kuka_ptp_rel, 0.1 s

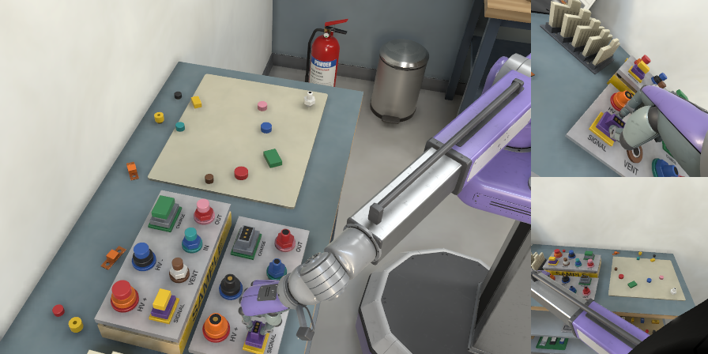R joints -67 88 236 -34 -69 64, 444 693 72, 2 -1 -100, 98 17 2, 0, tips 17 37 122, 16 62 122, 7 32 70, -8 29 64, -17 30 56. Torso joints 696. Base. Camera 230 1204 1086, 25 -64 -72, -93 -38 1

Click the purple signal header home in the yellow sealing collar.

PTP_REL {A1 -0.03, A2 -0.19, A3 -0.4, A4 -0.05, A5 0.14, A6 0.14}
SET_thumb({thumb_x -1.4, thumb_y 0.0, thumb_z 0.0})
